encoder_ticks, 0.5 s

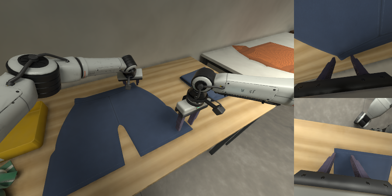R joints 89 34 -100 98 -93 79 -148, 464 -139 840, 0 0 -100, -53 85 0, 61. L joints 90 13 -113 52 -108 54 -114, 736 167 853, 54 13 -83, -24 97 0, 62. Torso joints 341. Base. Head 6 45. Camera 151 8 1313, 71 7 -70, 10 -100 0
3056,2431,907,3159,995,2949,370,61,3068,2193,765,2642,816,2658,754,62,341,0,0,2048,2112,2557

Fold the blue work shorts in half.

3044,2430,903,3154,985,2937,368,61,3068,2193,765,2641,816,2658,754,62,341,0,0,2048,2112,2558
